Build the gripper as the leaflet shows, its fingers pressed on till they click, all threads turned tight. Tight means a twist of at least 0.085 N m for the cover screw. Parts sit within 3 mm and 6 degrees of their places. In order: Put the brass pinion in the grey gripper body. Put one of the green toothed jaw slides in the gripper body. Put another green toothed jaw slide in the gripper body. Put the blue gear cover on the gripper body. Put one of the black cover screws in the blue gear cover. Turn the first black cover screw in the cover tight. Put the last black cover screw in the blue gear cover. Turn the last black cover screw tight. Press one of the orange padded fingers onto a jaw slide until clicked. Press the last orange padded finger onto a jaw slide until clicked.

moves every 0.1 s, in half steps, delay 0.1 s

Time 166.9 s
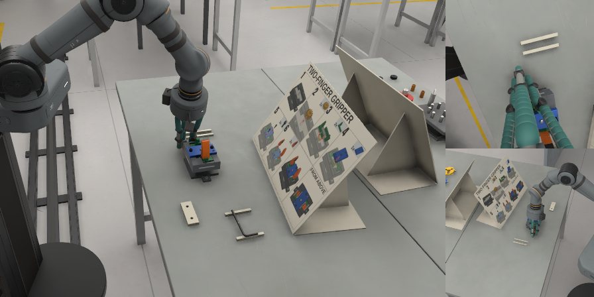C536 R481690522491596526567487573024e448575491

R500478498484500495500
R498476500477500494500
R500474496475500492504
R503474492477500492500
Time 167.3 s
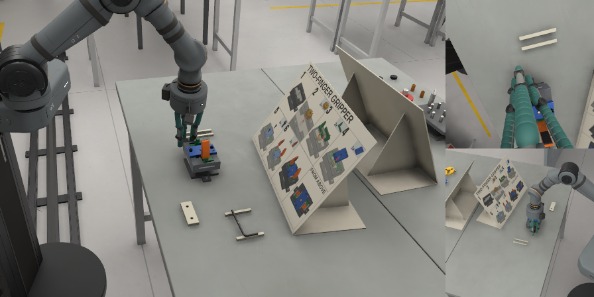C536 R481686521495599513567493574025e445570497

R505474490481500493500
R505476488488500497500
R505478486490500497500
R503476488
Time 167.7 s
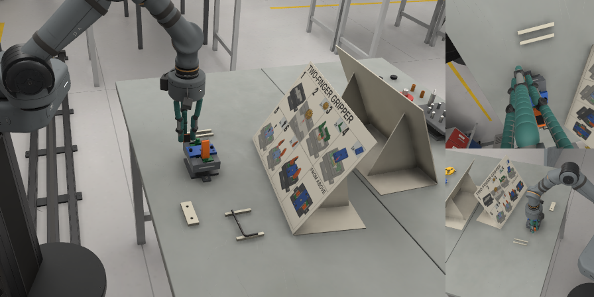C536 R482681519499600502567499574025e443566499

R501474490
R501476490
R503478490
R503476492
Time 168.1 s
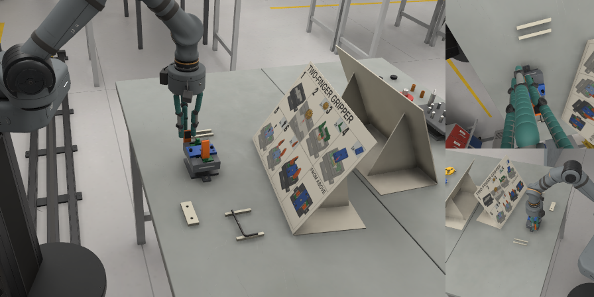C536 R482675516500600500567500575024e440564497

R502472496
R500464498
R504458498
R520464494
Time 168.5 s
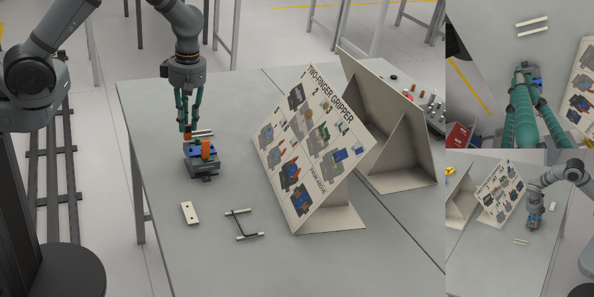C536 R483668516500600500567500575024e438560496

R537476489500500502500
R537496487
R525508492
R512508495
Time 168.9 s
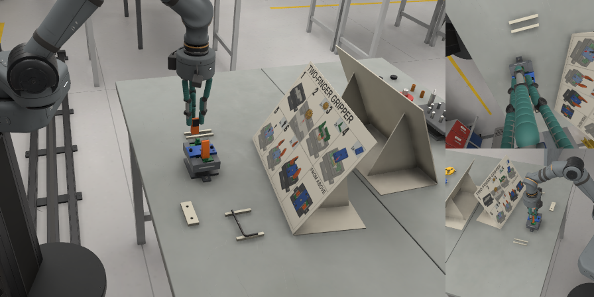C536 R489665514498600500567501575024e442562496

R502502500
hold
hold
hold
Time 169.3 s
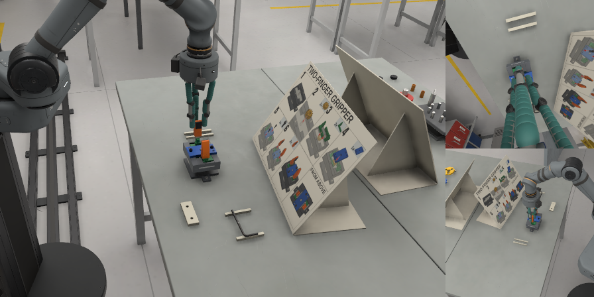C536 R490666513499600500567500575024e442562496

R502502496502500500500
R502504494502500502500
R503504492502500502500
R503504492502500502500
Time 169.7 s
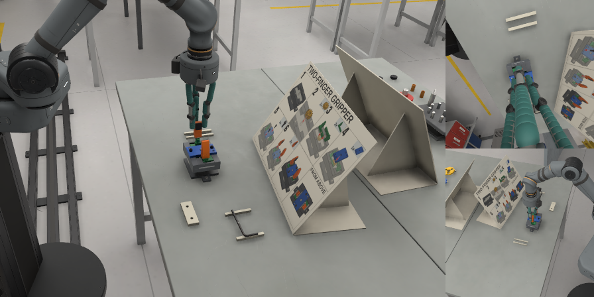C536 R491666512498600502566500575024e443563495

R501506492
R502506494
R500506498
R500506500500500500490e498508496
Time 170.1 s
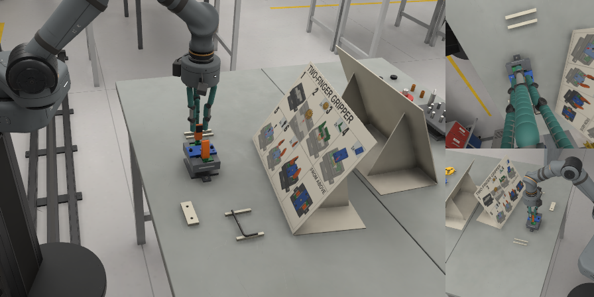C536 R491668511498600502567500575024e444563494

R500508502
R500508500
R500510500
R500510502
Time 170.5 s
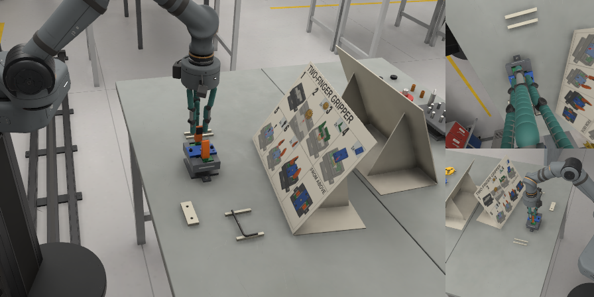C536 R491670511498600502567500575024e444565494

R500510502
R500510500
R500514500
R500518500
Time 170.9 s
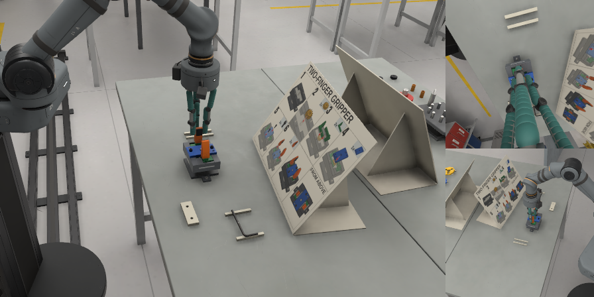C536 R491670511498600502567499575024e444565494

hold
hold
R500508500
R500502500
R500498500
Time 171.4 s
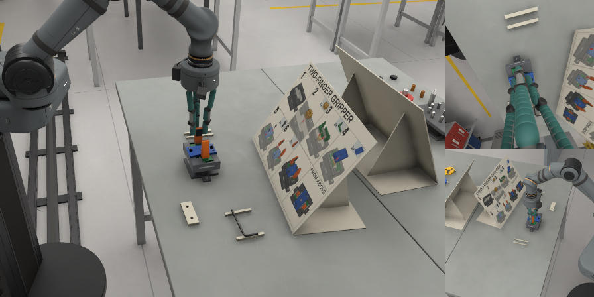C536 R491670511498600502567500575024e444565494

R500496500
hold
hold
hold
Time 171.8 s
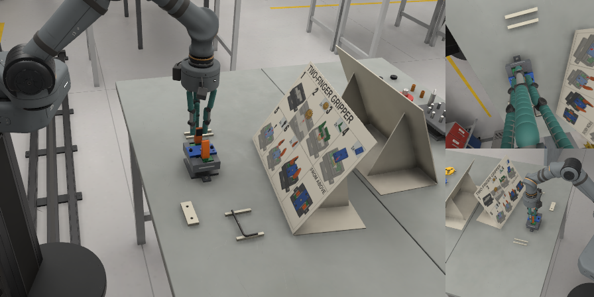C536 R491670511498600503567500575024e444565494

R500496502500500500512
hold
R500498500
hold
hold
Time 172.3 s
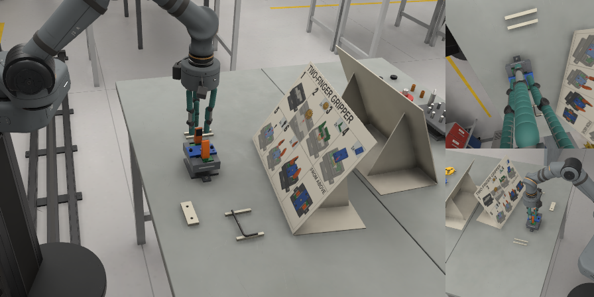C536 R491670511498600503567499575036e444565494

hold
hold
hold
R500482500
R500464500
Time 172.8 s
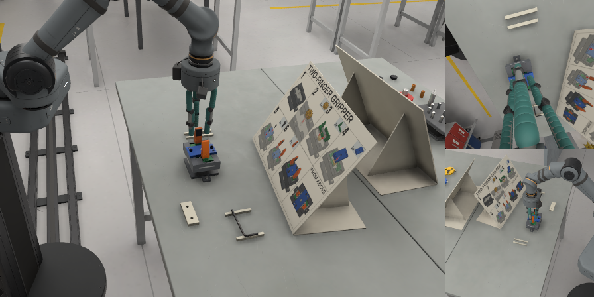C536 R491667511498600503567499575036e444564494

R500446500
R498438500500500500524
R500432500
R500432500
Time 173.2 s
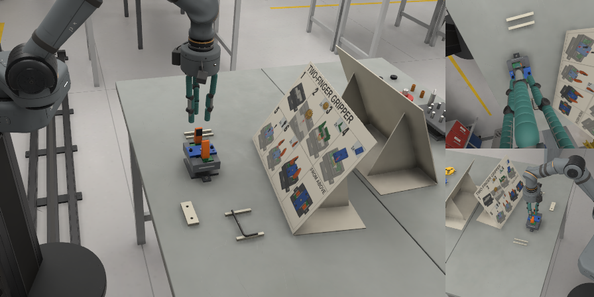C536 R491655511499600503567499575041e439559493

R500448500
R500468500
R500486500
hold
